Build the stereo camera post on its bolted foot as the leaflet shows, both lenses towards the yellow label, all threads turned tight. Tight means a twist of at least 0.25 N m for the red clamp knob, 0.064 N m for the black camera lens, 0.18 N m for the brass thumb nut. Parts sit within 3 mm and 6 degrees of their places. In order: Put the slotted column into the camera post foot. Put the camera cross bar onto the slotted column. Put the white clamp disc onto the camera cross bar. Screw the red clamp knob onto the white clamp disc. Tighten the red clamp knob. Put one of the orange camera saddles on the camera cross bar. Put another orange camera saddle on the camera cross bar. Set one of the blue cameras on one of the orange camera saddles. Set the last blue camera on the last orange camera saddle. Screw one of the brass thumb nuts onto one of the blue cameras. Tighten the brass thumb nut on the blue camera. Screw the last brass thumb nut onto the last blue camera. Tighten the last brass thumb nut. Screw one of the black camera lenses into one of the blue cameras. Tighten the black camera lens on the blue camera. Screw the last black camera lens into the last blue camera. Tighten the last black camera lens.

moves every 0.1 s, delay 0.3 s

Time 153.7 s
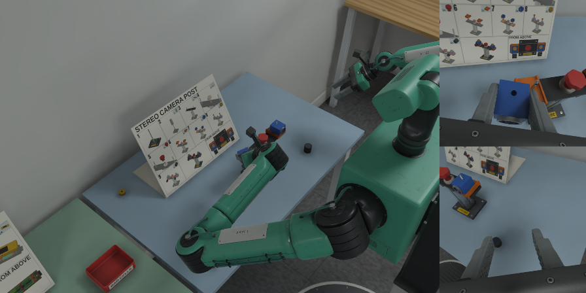C546 R610803613426567505506499600054e727724576 L523810543456563564582499558040e487789443

L510497501500493500500e509494522
hold
hold
hold
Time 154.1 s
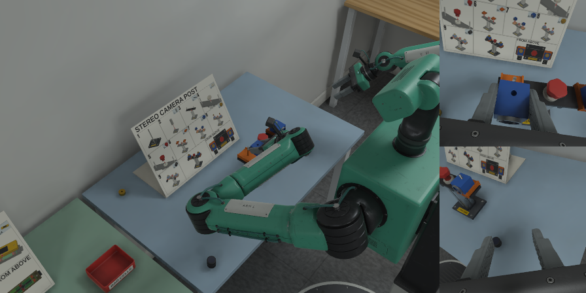C546 R611803613426567505506499600054e727724576 L532808546442564551566499575040e493785461

L500499500
L497499502e499494502
L493499505e496488502
L487500509500500500500e493482502
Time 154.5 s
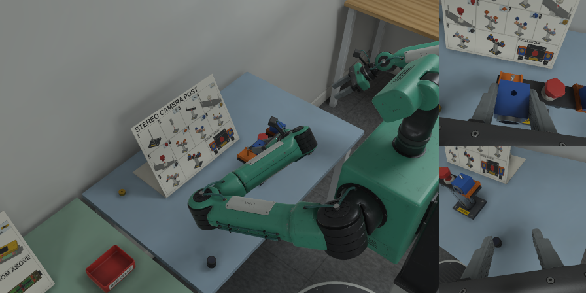C546 R610803613426567505506499600054e727724576 L533808546442564551565499576040e493785461

L483501512e492476503
L484501512e493476503
L488501509500500500500e495478504
L493503504e498485504
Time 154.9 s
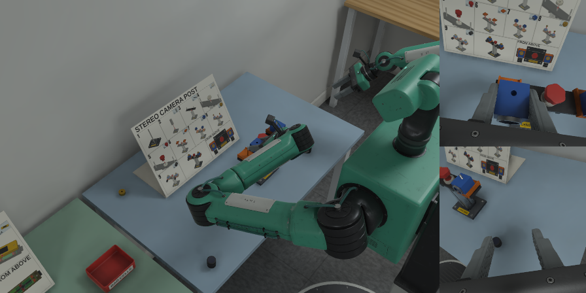C546 R611803613426567505506499600054e727724576 L528808550442564550565500576040e490777462

L497504501e499489503
L499504499e499490503
L500504499e500492504
L500503499e500491504
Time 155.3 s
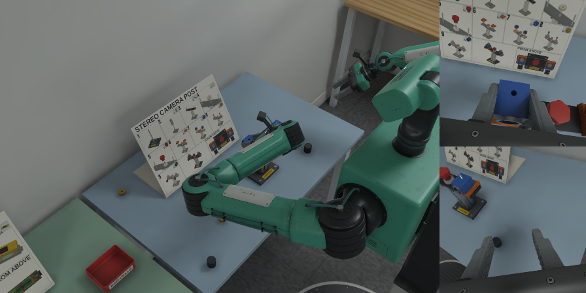C546 R611803613426567505506499600054e727724576 L524809554442564550565500576040e488770463

L500501498e500492503
Le501497502
hold
hold
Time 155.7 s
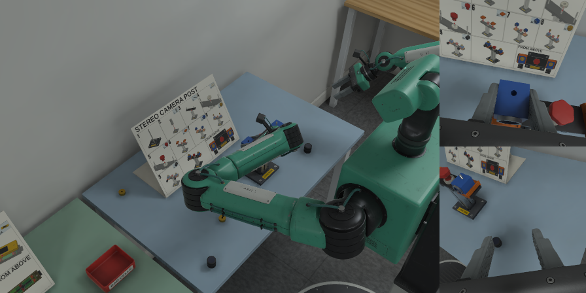C546 R611803613426567505506499600054e727724576 L523811554442564550565500576040e488766464

hold
L500501499e501496503
L500505499e501493504
L500509498e501490505
L500512497e501496503
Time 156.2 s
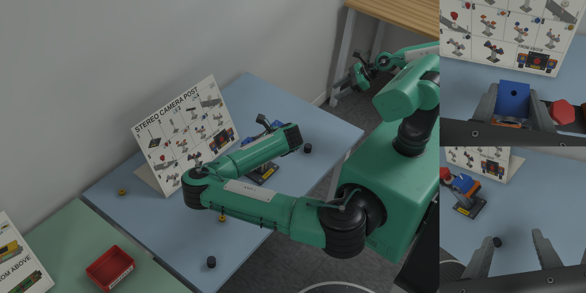C546 R610803613426567505506499600054e727724576 L523812554442564550565500576040e488765464

L500513498
L500513498
L500510497
L500507497
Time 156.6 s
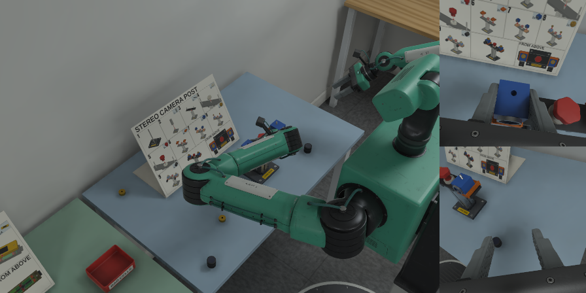C546 R611803613426567505506499600054e727724576 L523816554442564550565500576040e488764465

L499504498
L499502498
hold
hold
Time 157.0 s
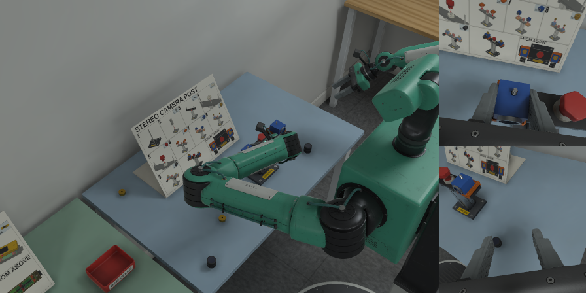C546 R611803613426567505506499600054e727724576 L524821554442564551565500576040e488766465

L500500499499500500514
hold
hold
L501498499
L504495496
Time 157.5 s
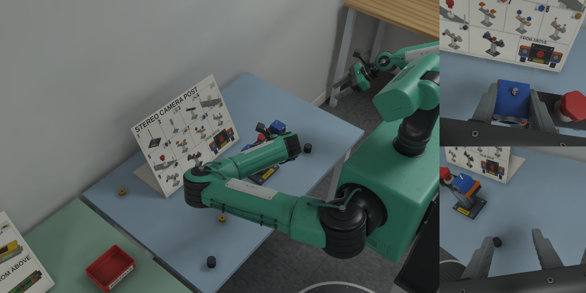C546 R611803613426567505506499600054e727724576 L524821554442564550565500576051e489766465

L507491493e500493503
L511485488e500480507
L513482483500499499500e499476506
L507482478499498495500
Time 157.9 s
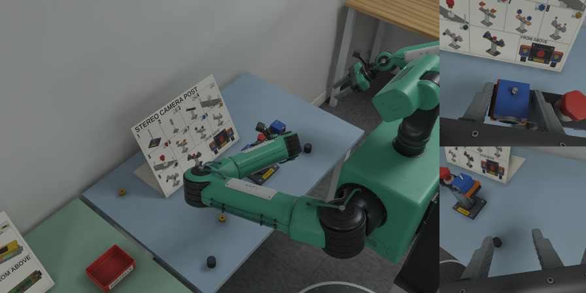C546 R610803613426567505506499600054e727724576 L525820553442564550565500576054e488765466

L496486474497497492490
L484493470495496489500
L476501468493495486500
L473510467492494484500e482501454
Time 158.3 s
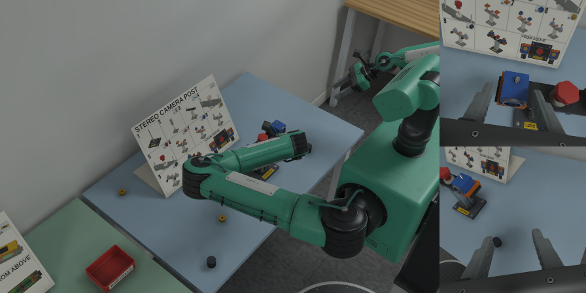C546 R611803613426567505506499600054e727724576 L528813546444567548564498577054e485757463

L475516467492494484500e485504454
L477521469492494485500e489507458
L478526471492494486500e493507464
L479530473492493486500
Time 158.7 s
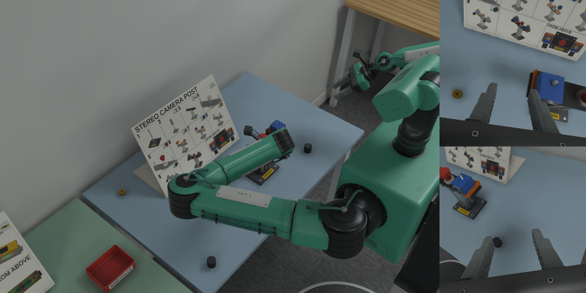C546 R610803613426567505506499600054e727724576 L518815532457583537557493582044e477758443

L482533475492493486500
L485536477491493486500
L487538479491493486500
L490538482491494487500
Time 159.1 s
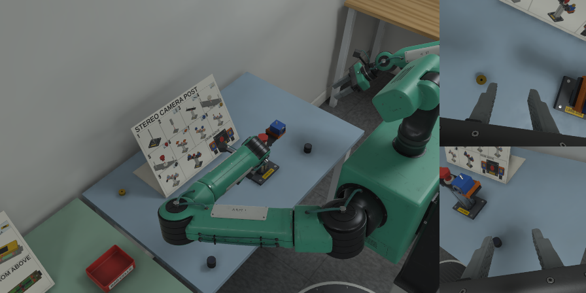C546 R611803613426567505506499600054e727724576 L508828520474594522547492588044e475763428

L492536485491494489500
L495527489493495492500e502509501
L497518493496497494500
L499508496498499497500
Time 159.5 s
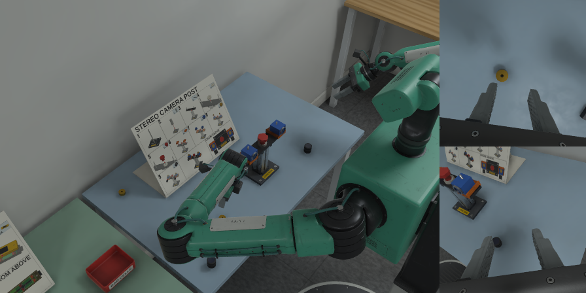C546 R610803613426567505506499600054e727724576 L503845512492599507536496593044e476770423

hold
hold
L500504499
L500509500
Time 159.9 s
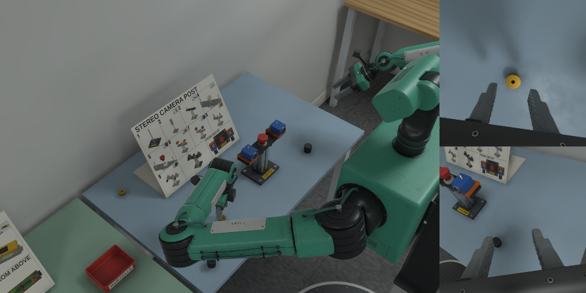C546 R610803613426567505506499600054e727724576 L501852509500600501532500595044e477771423

L501516500
L501519499
L500519498
L500516499
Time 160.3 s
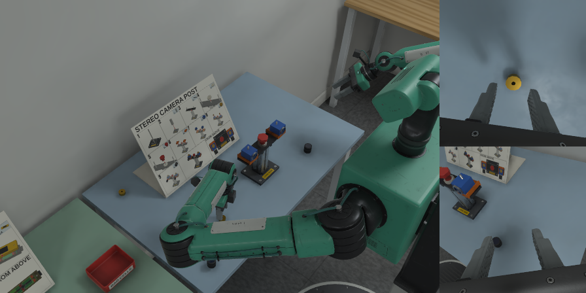C546 R610803613426567505506499600054e727724576 L501855510499600501532500595044e477774424

L500510499
L500505499
L501502499
hold
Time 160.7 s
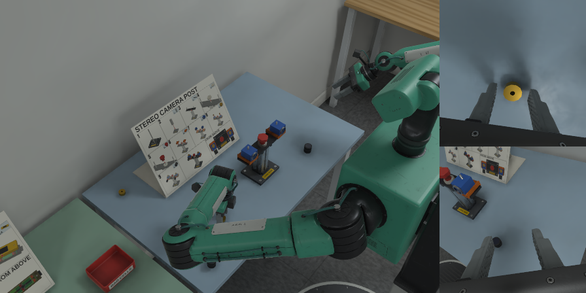C546 R610803613426567505506499600054e727724576 L501863510500600500532500595044e478777425

L500499499
L500499499500499500460
L500499499500499500460
L500499499500500500461
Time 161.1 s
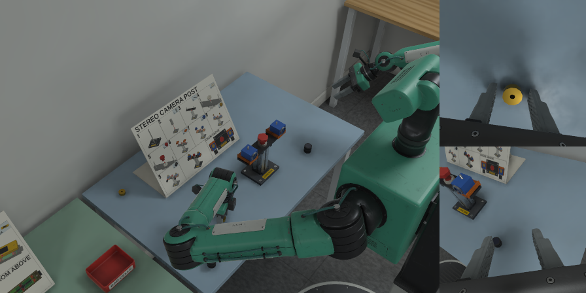C546 R610803613426567505506499600054e727724576 L502864510499600501532500595044e479778425

hold
hold
hold
hold
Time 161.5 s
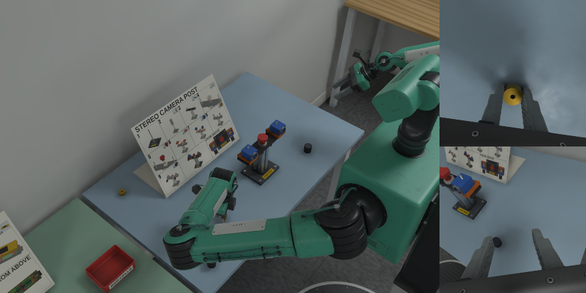C546 R610803613426567505506499600054e727724576 L501864510499600500532500595024e479778425

hold
L500495498
L501490498
L504481499500498500500
L508473500500495500500
L514465501500491500500e496486503
L520459504500488500500e496484507
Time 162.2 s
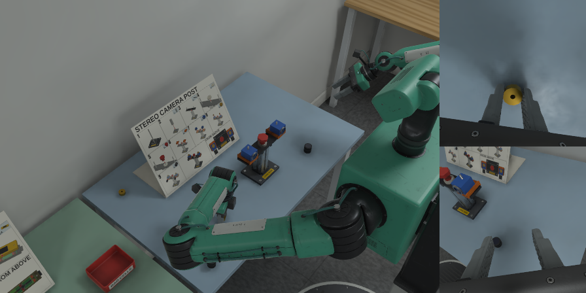C546 R610803613426567505506499600054e727724576 L502861510499600500532500595024e478776425

L524459508500487500500e498487514
L526460513500487500500
L526462519500487500500
L527465522500486499500
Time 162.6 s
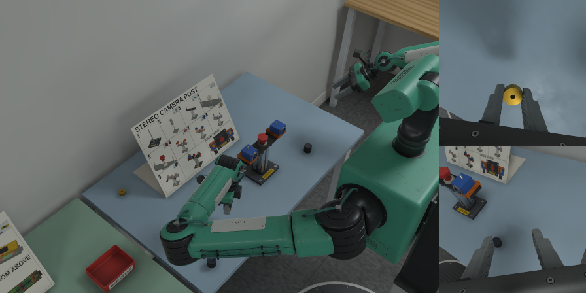C546 R610803613426567505506499600054e727724576 L509845511499600501517499599024e477770427

L527468525500486499500
L527470529500486500500
L526473531500487500500
L525476531500487500500
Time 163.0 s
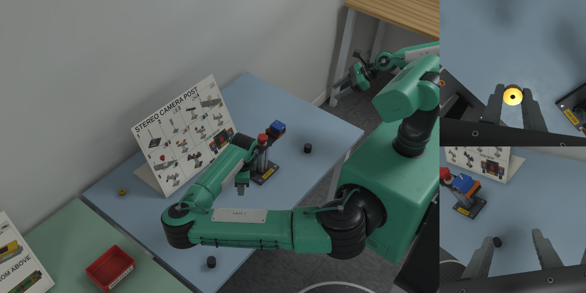C546 R610803613426567505506499600054e727724576 L521829521500600501496499600024e478766440

L523479532501487500500e515491539
L522482533501488500500
L521485533500489500500
L520487535500488500500
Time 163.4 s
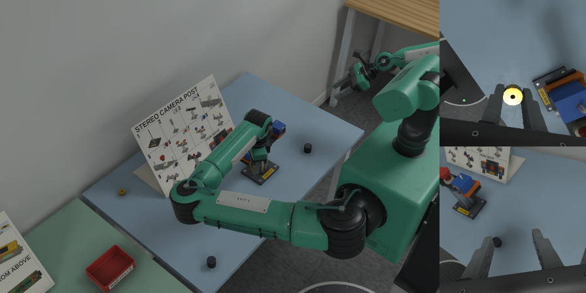C546 R610803613426567505506499600054e727724576 L532818535500600500476500597024e484763458

L520488538501487500500
L521490541501487500500
L520492543501487500500
L519494544501487501500
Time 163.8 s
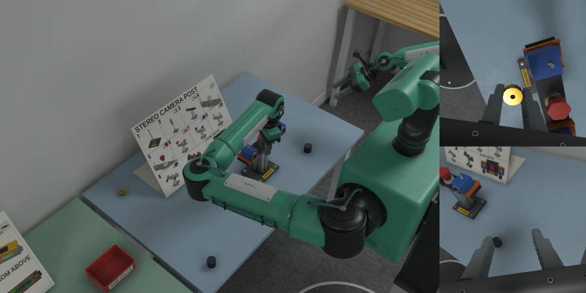C546 R610803613426567505506499600054e727724576 L542812551500600500458500591024e493760474

L517498544501487501500
L514500542501487500500
L511502536501489500500
L508502529501492500500
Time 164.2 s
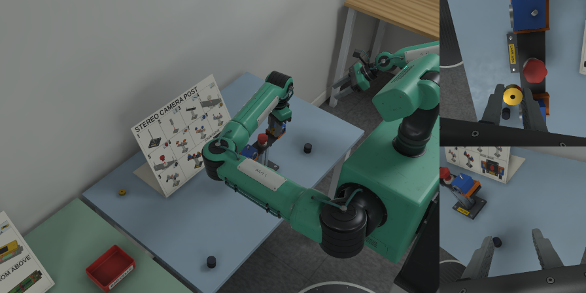C546 R611803613426567505506499600054e727723576 L550809570500600500441500580024e508758491

L505502520501494500500
L502501511501496501500
L500500504
L500499500501500500500
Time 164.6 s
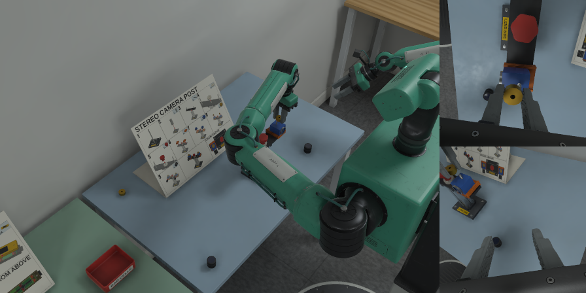C546 R611803613426567505506499600054e727723576 L555810586501600499429501570024e521758500

hold
hold
hold
L497499496
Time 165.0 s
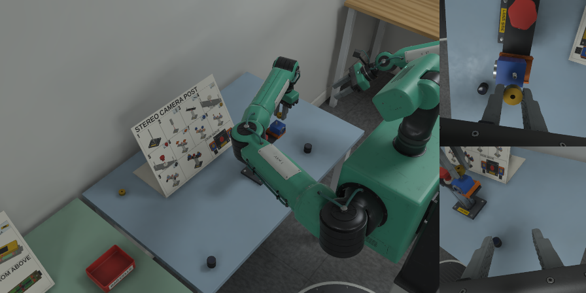C546 R611803613426567505506499600054e727723576 L556811588500600500427500569024e522758501

L495500493
L494502491
L494504492
L496505495
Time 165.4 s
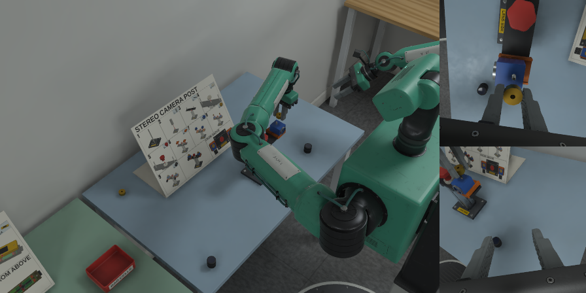C546 R611803613426567505506499600054e727723576 L554811587500600501427500569024e520758500

L499505497
L500505498
L500506498
L500505498
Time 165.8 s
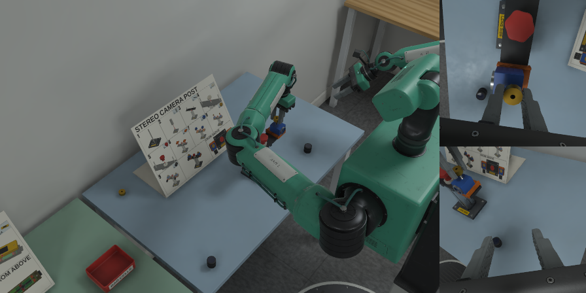C546 R610803613426567505506499600054e727723576 L553813585500600500427500569024e518759498

L500502499
L500501499
hold
hold
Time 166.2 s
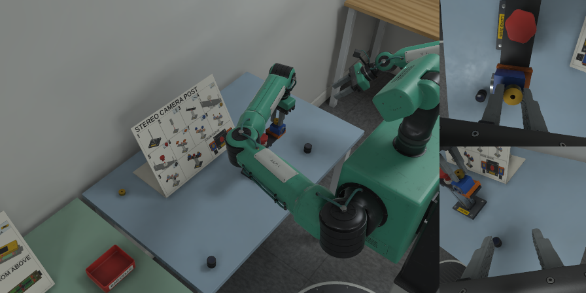C546 R611803613426567505506499600054e727723576 L553815585500600500427500569024e518760498

L500501499500522500500
L500501499500545500500
L500501499500552500500
L500501499500552500500
L499501499500553500500
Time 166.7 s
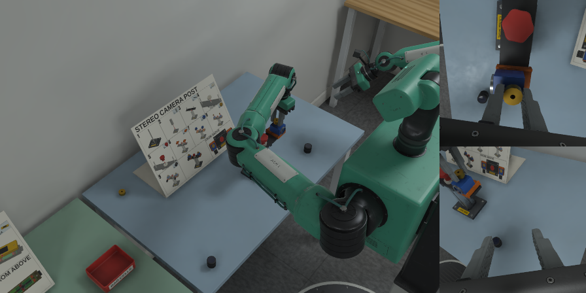C546 R611803613426567505506499600054e727724576 L553815585500600500445500584024e518759498

L499501499500554500500
L499501499500554500500
L499501499500553500500
L499501499500553500500
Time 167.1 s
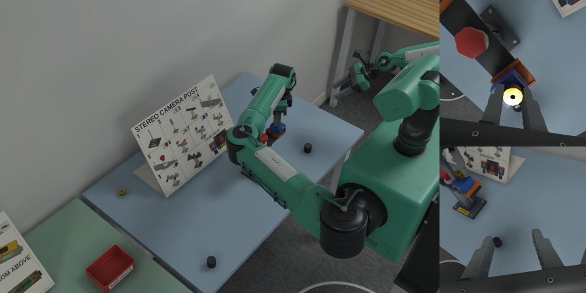C546 R611803613426567505506499600054e727724576 L553815585500600500522500598024e518758498

L499501499500554500500
L499501499500553500500
L499501499500553500500
L499501499500553499500
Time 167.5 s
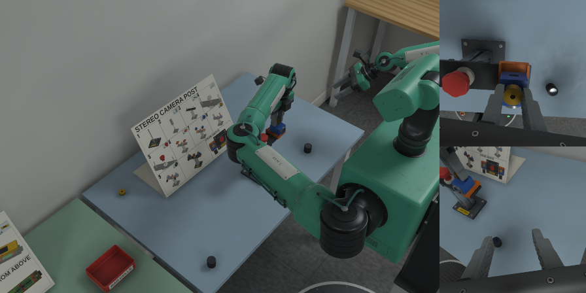C546 R611803613426567505506499600054e727724576 L553815585500600500586500552024e518756499

L499500499500553499500
L499500499500553500500
L499500499501553500500
L500500499501553500500
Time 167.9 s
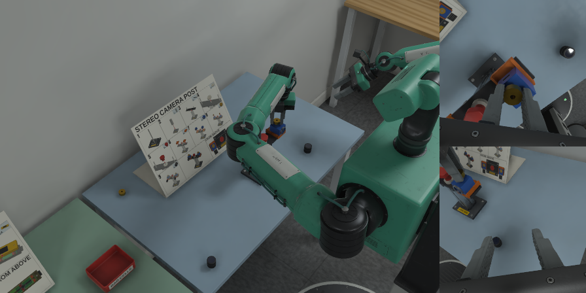C546 R611803613426567505506499600054e727724576 L553815585500600500597500474024e518755499

L500500499500554500500
L500500499500554500500
L500500499500553500500
L500500499500553500500
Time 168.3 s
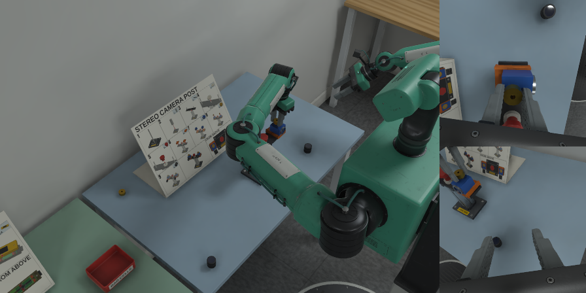C546 R611803613426567505506499600054e727724576 L553815585500600501548500412024e518754499

L500500499500554500500
L500500499500554500500
L500500499500554500500
L500500499500553500500
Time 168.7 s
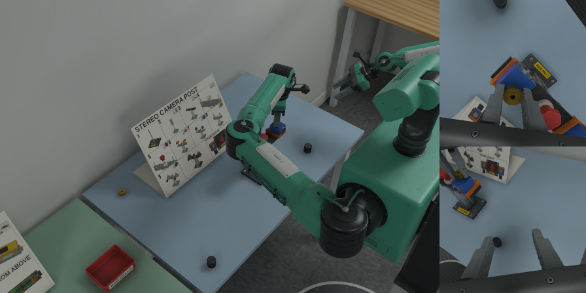C546 R611803613426567505506499600054e727724576 L553815585500600501470501405024e518753499

L500500499500553500500
L500500499500554500500
L500500499500549500500
L500500499500531500500
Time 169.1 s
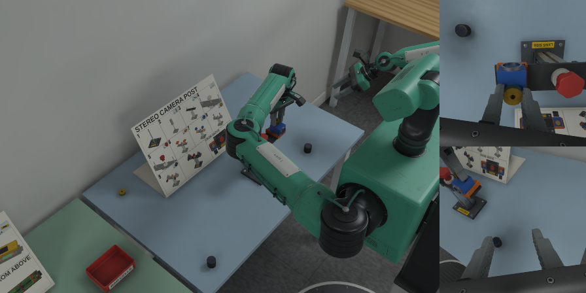C546 R611803613426567505506499600054e727724576 L553815585500600501410500456024e518753499

hold
L500500499500502500500
hold
hold
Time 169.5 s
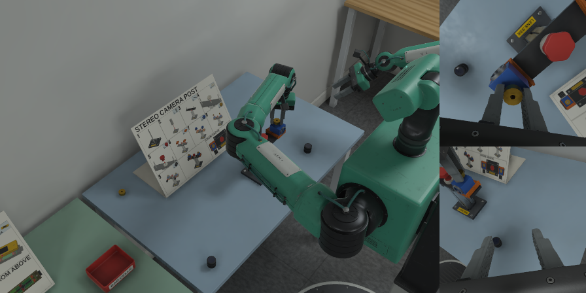C546 R611803613426567505506499600054e727724576 L553815585500600501401500512024e518752499

L500500499500500500512
hold
hold
hold
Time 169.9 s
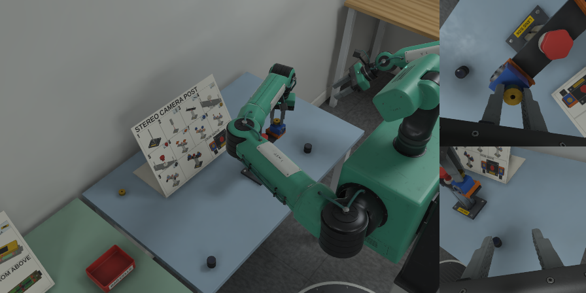C546 R611803613426567505506499600054e727724576 L553816585500600500401500513031e518752499

L500498498500496500500
L500498498501478500500
L500498498501458500500e502506502
L500499498500450500500
